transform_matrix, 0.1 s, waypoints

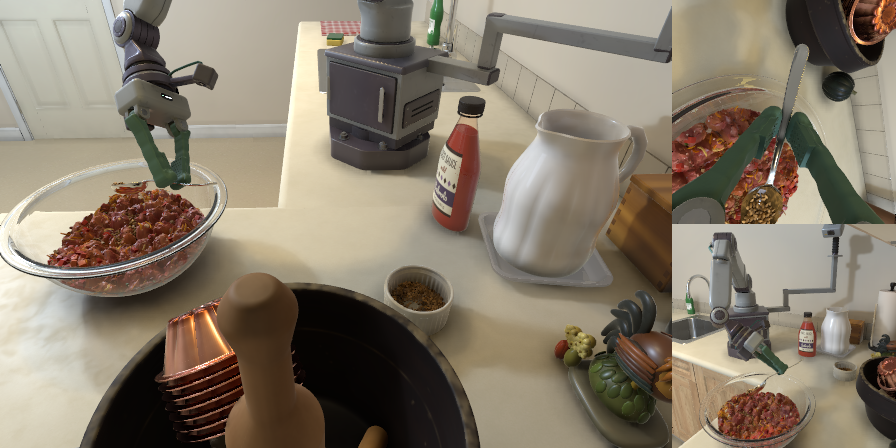R 522 54 161, 31 70 -65, 82 14 55, 7. Camera 732 530 432, -60 -54 -59, -67 74 1
matrix: -0.474 0.824 0.312 0.522 0.704 0.142 0.695 0.054 0.528 0.549 -0.647 0.161; gripper: 0.007

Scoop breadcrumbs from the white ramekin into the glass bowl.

matrix: -0.508 0.786 0.351 0.520 0.670 0.105 0.735 0.053 0.541 0.609 -0.580 0.163; gripper: 0.000
